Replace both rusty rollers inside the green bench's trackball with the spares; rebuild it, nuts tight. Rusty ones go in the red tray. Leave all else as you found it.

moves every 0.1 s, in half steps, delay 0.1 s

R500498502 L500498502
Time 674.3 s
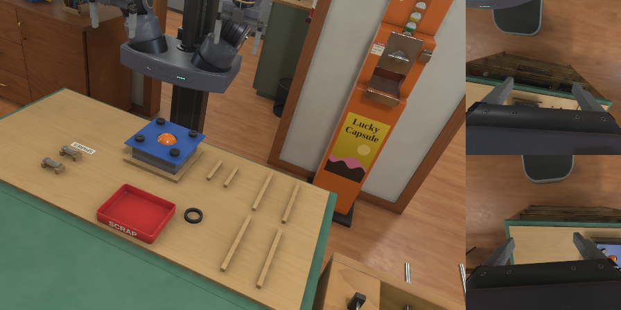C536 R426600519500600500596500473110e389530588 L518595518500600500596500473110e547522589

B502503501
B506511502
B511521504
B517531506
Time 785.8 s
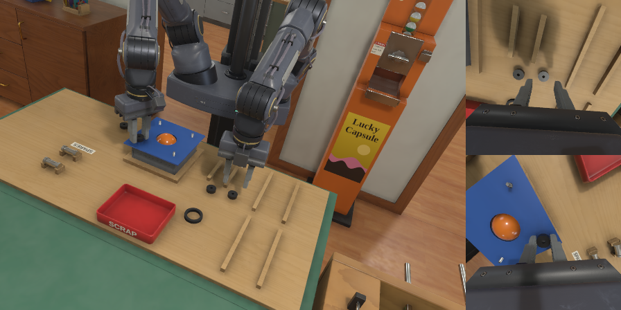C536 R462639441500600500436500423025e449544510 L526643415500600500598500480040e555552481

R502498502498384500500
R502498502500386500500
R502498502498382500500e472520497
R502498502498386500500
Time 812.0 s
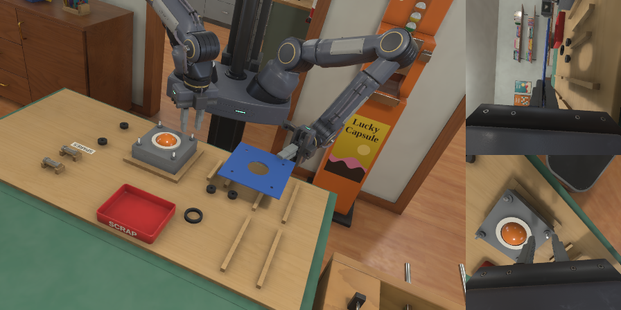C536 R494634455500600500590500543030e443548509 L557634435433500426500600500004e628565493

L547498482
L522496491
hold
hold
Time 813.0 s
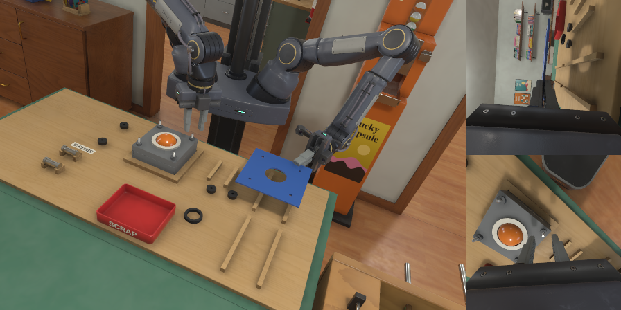C536 R496634455500600500592500539030e444548508 L565634431433500426500600500004e630564497

hold
R498512504
R496526506
R498532504
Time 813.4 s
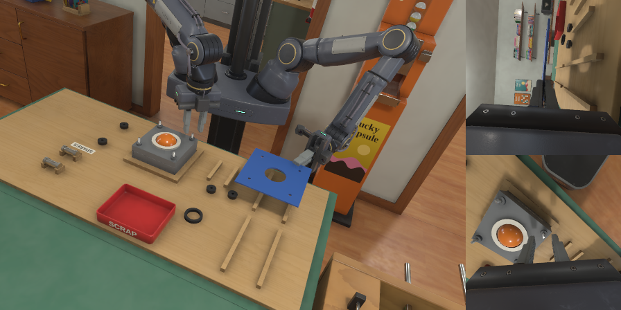C536 R495636455500600500592500539030e444548507 L565634431433500426500600500004e630564497

R500528502
R500522502
R498512504
R498504504498502500500
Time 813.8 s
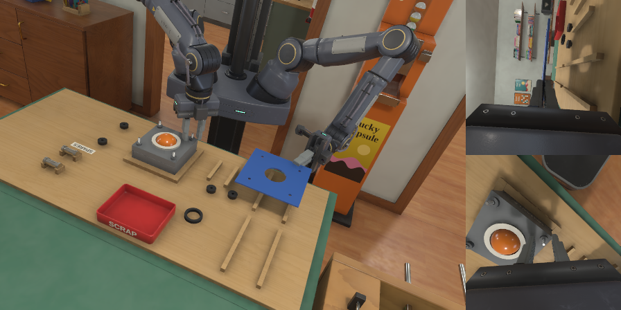C536 R495642455500600500592500539030e444551505 L565634431433500426500600500004e630564497

hold
hold
R500498502500500498470
hold
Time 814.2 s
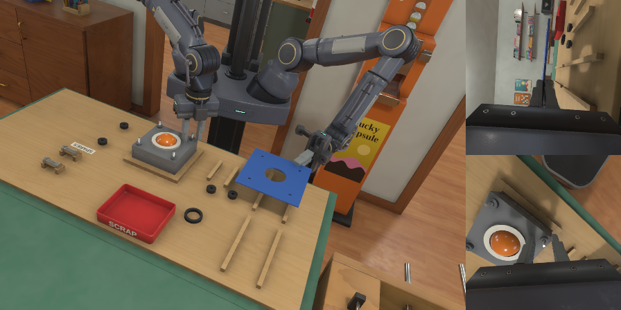C536 R495642455500600500592500538030e444551505 L565634431433500426500600500004e630564497

R498498502
hold
hold
hold
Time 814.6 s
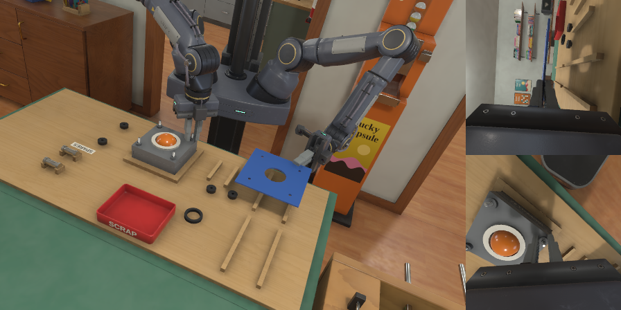C536 R495642455501600500592500538015e444551506 L565634431433500426500600500004e630564497

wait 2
R498484502
R498470502
R498458502
R498454502
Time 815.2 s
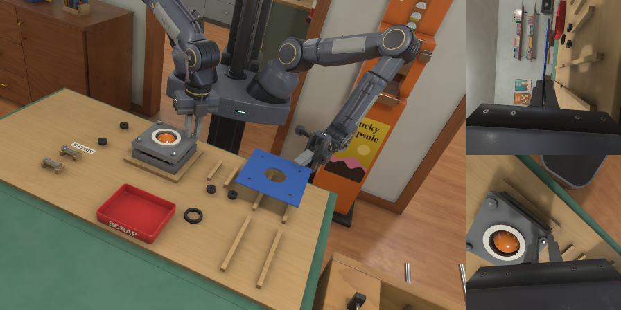C536 R495638455501600500592499538015e444549507 L565634431433500426500600500004e630564497

R498456502
R500464502
R500478502
hold
